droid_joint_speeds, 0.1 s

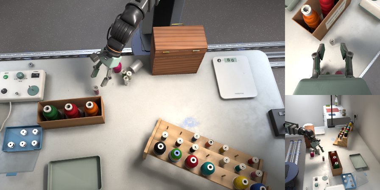R joints 31 87 29 32 -14 -50 -158, 593 -375 96, 43 -47 -77, -74 -67 0, 48. Torso joints 551. Camera 1088 -258 1003, -41 6 -91, 7 100 3

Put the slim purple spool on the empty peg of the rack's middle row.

[0.00, 0.00, 0.000, 0.000, 0.00, 0.00, 0.00, 0.50, 0.000]
